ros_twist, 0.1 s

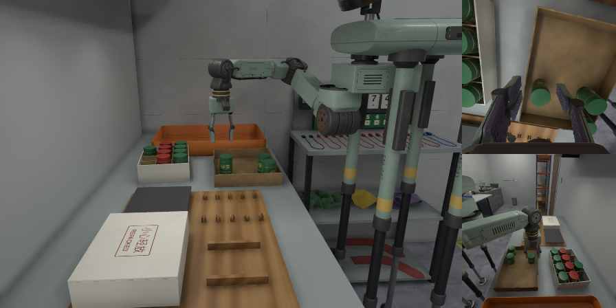R 609 -131 135, 0 -1 -100, -98 -21 0, 57. Base. Camera 620 1064 440, -4 -95 -30, -100 4 -1

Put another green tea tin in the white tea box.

twist: {linear: {x: -0.145, y: 0.019, z: -0.002}, angular: {x: -0.01, y: -0.01, z: -0.31}}
gripper: {position: 0.057}
cmd_vel: {linear: {x: 0.000, y: 0.000}, angular: {z: 0.00}}
